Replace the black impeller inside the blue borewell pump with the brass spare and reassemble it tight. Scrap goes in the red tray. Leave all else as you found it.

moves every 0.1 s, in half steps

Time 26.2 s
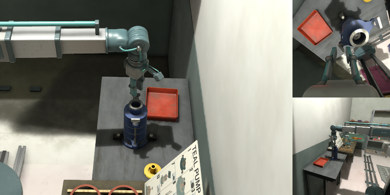C548 R501769507500600500435500424026e476712505

R500500500500628500500
R500500500500630500500
R500502500500630500500
R500502500500630500500
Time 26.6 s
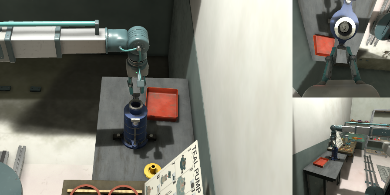C548 R501769507500600500400500492026e476712505

R500500500500628500500
R500500500500628500500
R500500500500628500500
R500502500500630500500
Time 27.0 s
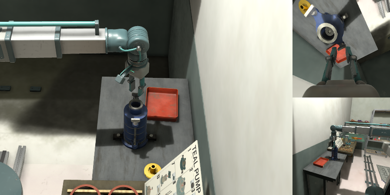C548 R501769507500600500424500565026e476712505

R500500500500630500500
R500500500500630500500
R500500500500628500500
R500502500500628500500
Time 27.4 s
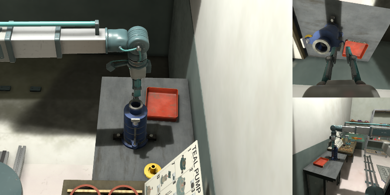C548 R501769507500600500493500600026e476712505

R500502500500628500500
R500500500500630500500
R500500500500630500500
R500500500500630500500
